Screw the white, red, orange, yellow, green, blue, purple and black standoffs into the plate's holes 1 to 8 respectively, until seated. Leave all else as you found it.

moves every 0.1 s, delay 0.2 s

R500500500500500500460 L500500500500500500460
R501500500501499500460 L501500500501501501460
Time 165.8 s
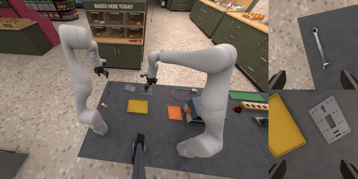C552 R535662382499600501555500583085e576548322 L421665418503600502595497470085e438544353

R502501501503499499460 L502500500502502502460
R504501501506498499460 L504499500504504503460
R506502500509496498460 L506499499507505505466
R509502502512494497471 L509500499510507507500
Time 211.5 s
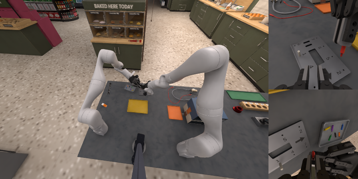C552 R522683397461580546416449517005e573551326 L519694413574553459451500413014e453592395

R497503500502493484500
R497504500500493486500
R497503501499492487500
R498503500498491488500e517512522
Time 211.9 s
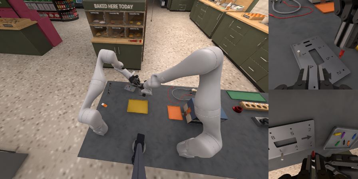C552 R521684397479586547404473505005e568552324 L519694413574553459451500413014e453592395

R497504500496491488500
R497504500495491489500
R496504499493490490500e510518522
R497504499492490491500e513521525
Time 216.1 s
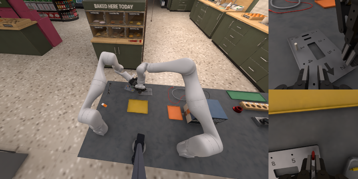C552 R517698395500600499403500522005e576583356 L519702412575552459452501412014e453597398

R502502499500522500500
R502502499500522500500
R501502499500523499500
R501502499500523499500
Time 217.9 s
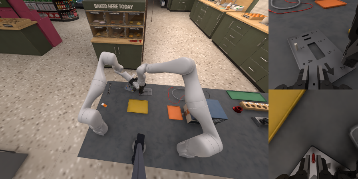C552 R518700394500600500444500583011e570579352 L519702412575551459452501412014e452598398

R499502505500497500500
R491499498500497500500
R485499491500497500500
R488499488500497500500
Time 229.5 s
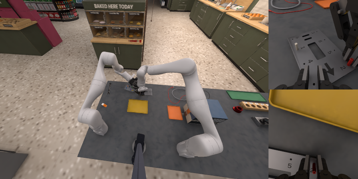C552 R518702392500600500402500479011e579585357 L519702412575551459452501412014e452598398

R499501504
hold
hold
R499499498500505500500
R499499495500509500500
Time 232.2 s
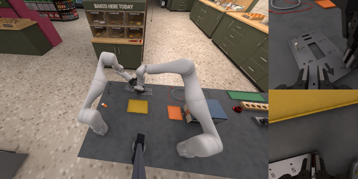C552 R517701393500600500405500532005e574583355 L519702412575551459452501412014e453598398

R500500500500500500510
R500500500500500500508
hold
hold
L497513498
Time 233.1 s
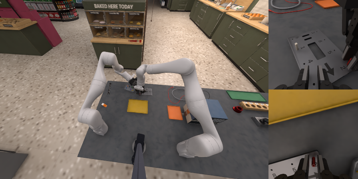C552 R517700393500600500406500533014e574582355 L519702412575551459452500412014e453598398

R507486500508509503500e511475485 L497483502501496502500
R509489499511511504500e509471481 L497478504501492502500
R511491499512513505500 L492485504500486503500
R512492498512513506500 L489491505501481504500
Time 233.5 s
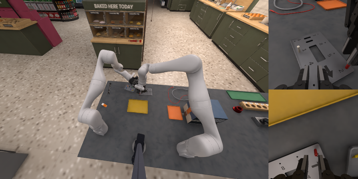C552 R519694393497599510410493543017e577575350 L519697412576554463456500410014e453593396

R512492498511513507500 L487493507501477503500
R511492498510512508500 L487494506501476502500
R511493498509511509500 L486496505501477502500
R510493498508511510500 L487496505502479501500
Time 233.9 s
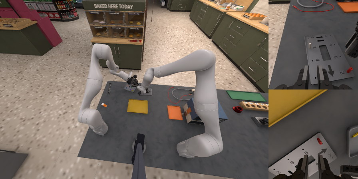C552 R524691393492596528422476558017e578561339 L514693415581557487485499401014e448579389

R510493499507511510500 L488497505502481501500
R509494499506509510500 L490498504502483501500
R510495498504508511500 L490498504502485500500
R510496498503509512500 L490499503502486500500
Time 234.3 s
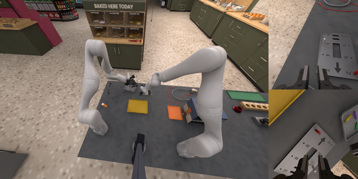C552 R529688392483590541437459566017e575553328 L509691417580558513515501401014e443570384

R511495499502509513500 L492498503502486500500
R512495499501509515500 L492499502502486501500
R515495500500510517500 L491500503502486501500
R516496499498510520500e531501515 L491500504502486501500
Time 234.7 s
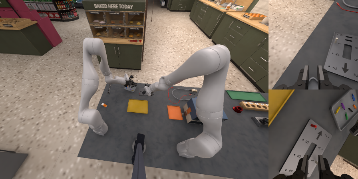C552 R533686391472584547456446572017e568549320 L504691418575558531536504407014e442567381

R518497500495509521500e547504522 L491501503501486501500
R518499499493508522500e552508524 L491501502501485501500
R518499499491508522500 L490501503501485501500
R519500499490507520500 L490502503500485501500
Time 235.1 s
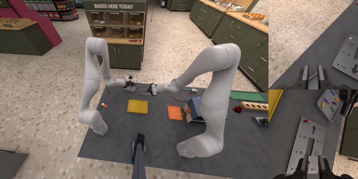C552 R540684391455576548485441579017e579549325 L500691419565559548555506417014e447565379

R518501500489506519500 L490502503499484501500
R517503500488505517500 L491502502498484501500
R517503501488505515500 L490503502498484501500
R517503501488505514500 L490504501497483501500
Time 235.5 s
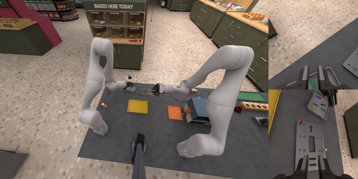C552 R549684390438567542513456589017e606556334 L495692421550560562575506434014e458565376

R517504501488505513500 L491504501497483501500
R517504501488505512500 L491503501497483500500
R517504501487504511500 L491503501496483500500
R517504501487504510500 L492503502496482500500
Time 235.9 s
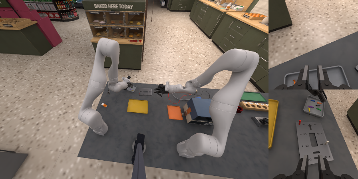C552 R556685391430561536526475593017e617560337 L490693421535564569588504452014e466564372

R515504501488504508500 L492503502497482500500
R511503501491503506500 L491504501497482500500
R506501501495501504500 L492504502497482499500e526499479
L493504501497483499500e525500480
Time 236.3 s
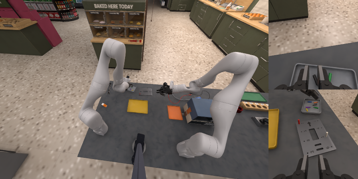C552 R563686391424558530534496594017e624566340 L485695422516567572597502477014e475562365

R500501500500500500500 L494503501498486500500e520501484
L496502501499490500500
R500500500 L498501501500494500500
L499501500
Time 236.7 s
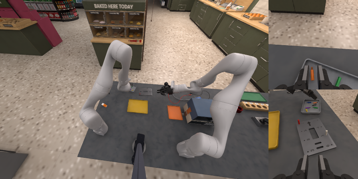C552 R564687391423557528534500594017e626568341 L482696422500570572600500499014e484562358

hold
hold
hold
L501504500500499500500
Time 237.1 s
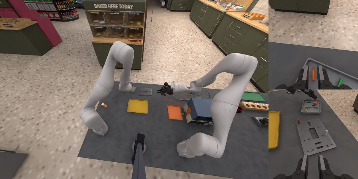C552 R564687391423557528534500594017e626568341 L482697422498570572600500503014e486563357

L501508500
L501509499
L500508500
L500508500
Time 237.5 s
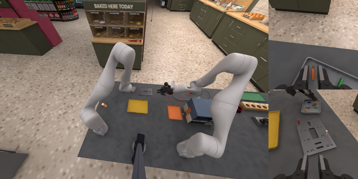C552 R564687391423557528534500594017e626568341 L482699422497570572600500504014e488564357

L500505500
L500502500
hold
hold
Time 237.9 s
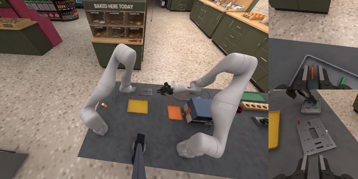C552 R564687391423557528534500594017e626568341 L482701422497570572600500504014e489567360

L500500500500499500486
hold
hold
hold
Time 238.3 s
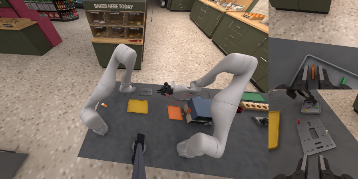C552 R564687391423557528534500594017e626568341 L482702422497570572600500505012e490568360

hold
hold
L500497500500501500509
L500493499500500500500
L503487498500497497500
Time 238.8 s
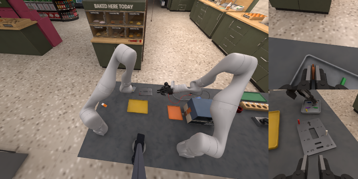C552 R564687391423557528534500594017e626568341 L482702422497570572600500504005e490568359

L510484495500494493500
L519485490501488486500
L527487486502481480500
L532489484502477476500
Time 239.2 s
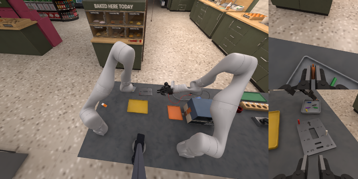C552 R564687391423557528534500594017e626568341 L485696421498570572599492511006e488563355

L534491483501475473500
L532493483501475473500
L530494485500475473500
L528496486499475474500
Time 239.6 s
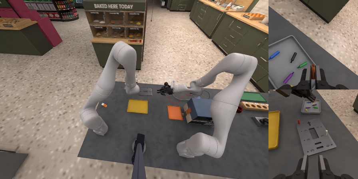C552 R564687391423557528534500594017e626568341 L499691413499568573579455543006e490559348

L526497487499476475500
L524498488499478476500
L522499488498479476500
L521499489498480477500
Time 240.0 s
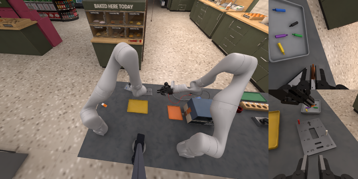C552 R564687391423557528534500594017e626568341 L511689407499569572534432565006e492558344

L520500490498481478500
L519501491498482479500
R499500501500500500497 L518501490498483480500
R497500505501497499500 L519501491497484480500
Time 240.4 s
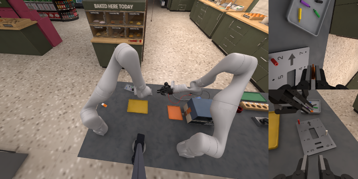C552 R564687391423557528534500594017e626568341 L521689402501571570488430571006e492558343

R493500510502492497500 L518502491497485481500
R490501515502487496500 L517502491497485482500
R487502519501484495500 L517502491497486482500
R487503519500482496500 L516503492497488483500e501503504
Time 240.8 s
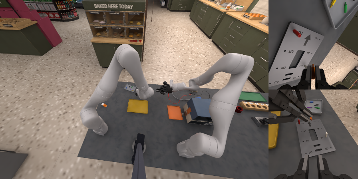C552 R562687394422558523526497596014e624568342 L529690398505572569451442565006e494559343

R487503517498482497500 L516503492497489483500e501503505
R490505514496483498500 L516502492497489483500e501503503
R490505512496484499500 L516502492497489483500
R492506511496485500500 L515503493497490484500
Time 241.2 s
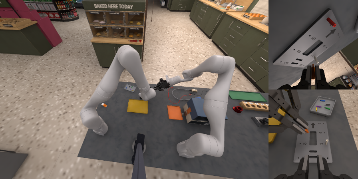C552 R556688402422563502500497600014e615575351 L536691395511573567426461555006e495560343

R491506511497485502500 L515503492497491484500
R491507510498486503500 L514504492496491485500
R492508510499487503500 L513505494496492487500
R492507509500488504500 L510509496498495490500
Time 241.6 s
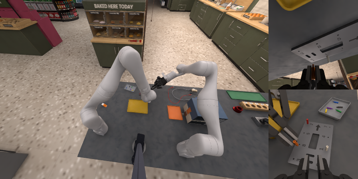C552 R553690407424562480477502597014e609590360 L543692391519573566411484543006e496562345

R492507508500490504500 L506512497499497493500
R495505506501493503500 L502512498
R495502504501496503500 L501508500
L500504500
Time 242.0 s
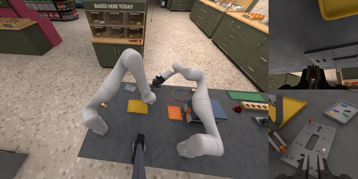C552 R550693411426558467460501592014e606608368 L547697389524572565407498536006e498566347

hold
hold
R501500500500500500500
R500500500
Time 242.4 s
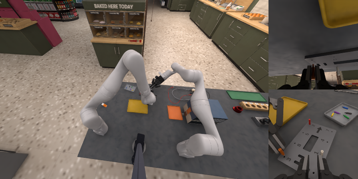C552 R549694411425557466458500591014e606613369 L547698389524572565407498536006e500568348

R500500500
L500500500500500500490
L501501500
L502503500
hold
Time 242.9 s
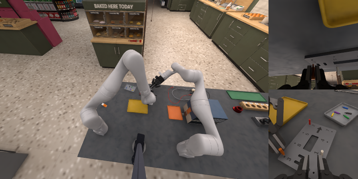C552 R549694411425557466458500591014e606613369 L547698389524572565407498536006e500568348

L500502500
L500502500
L500503500
L500503500
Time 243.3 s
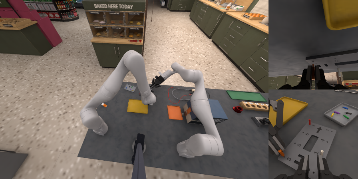C552 R549694411425557466458500591014e606613369 L547699389524572565407498536005e500569348

L500504500
hold
hold
hold
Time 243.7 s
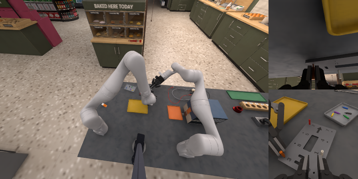C552 R549694411425557466458500591014e606613369 L547700389524572565407498536005e501570349

L500501499500500500510
L500501499500500500508
hold
L500501500499500500500
L500499501
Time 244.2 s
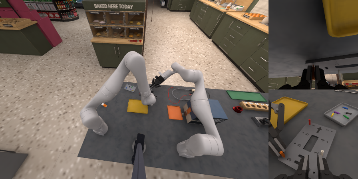C552 R549694411425557466458500591014e606613369 L547701389524572566407498536011e502570349

hold
R500502500 L500499500499499500500
R501504500 L500500501497497501500
R502509500 L501499501494495501500
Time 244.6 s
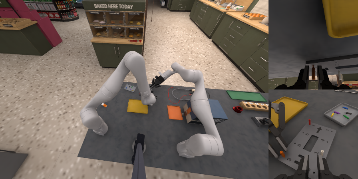C552 R549694411425557466458500591014e606613369 L547701389524572565407498536014e501570349

R502513501 L501499501492493501500
R501515500 L502498501491492502500
R500513499 L502499501490493502500
R500510499 L501500501490493502500
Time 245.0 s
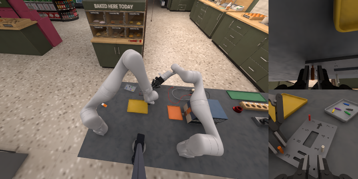C552 R549698412425557466458500591014e606616369 L547700390517578560404500528014e499568349

R501509498 L500500502489493503500
R501507498 L502500501488493502500
R501510498 L501501502488492502500
R501512497 L501502502486490502500e485514532
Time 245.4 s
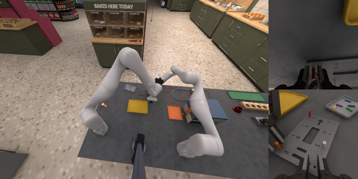C552 R549701411425557466458499591014e606618370 L548700390509587548402500517014e495567353

R501513497 L500500503483489502500e481519538
L499501504481488501500e480522538
L500502503479486500500
L500502504480487499500
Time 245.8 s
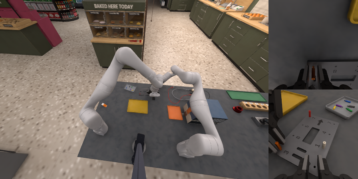C552 R549701411425556466458499591014e606619370 L548700391501596528400500502014e488572366

L500501504484490499500e483525529
L499501502489493499486
L499501501
R501513496
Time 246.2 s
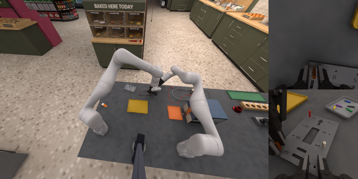C552 R549701411424556466458499591014e606619370 L549700392500600502401501485014e480582380

hold
hold
hold
L500501500500505500500
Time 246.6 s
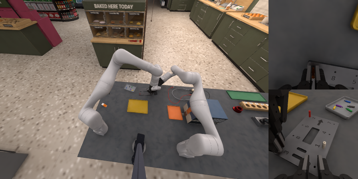C552 R549701411424556466458499591014e606619370 L548700393500600500401500483004e479584382

L500501500500514500500
L500501500500521500500
L500501500500523500500
L500501500500522500500
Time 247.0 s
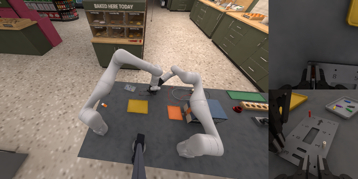C552 R549701411424556466458499591014e606619370 L548700393500600500400500497004e479585383

L500501500500522500500
L501501500500522500500
L501501500500522500500
L501501500500522500500
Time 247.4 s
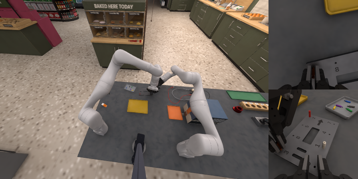C552 R549701411424556466458499591014e606619370 L548700393500600500405500532004e477587385

L501501500500522500500
L501501500500522499500
L501501500500523499500
L501501500500523500500
